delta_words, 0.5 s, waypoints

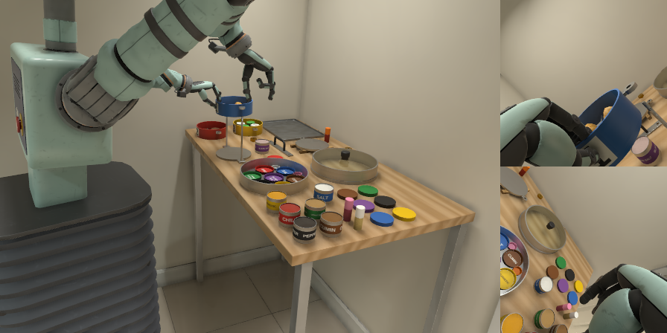R 30 197 934, 6 98 -20, 95 0 32, 28, tips 12 11 105, 12 67 105, 6 36 62. L -109 306 1294, 47 85 22, -72 52 -45, 0, tips 12 -34 104, 19 -45 106, 5 -47 105. Base. Camera 503, 1 38 92, 100 -3 0

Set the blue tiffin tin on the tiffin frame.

R open 1t500499500i500499500m500500500 L down 95 tipright 1 open 1t504484493i498510496m499508495 B500500500
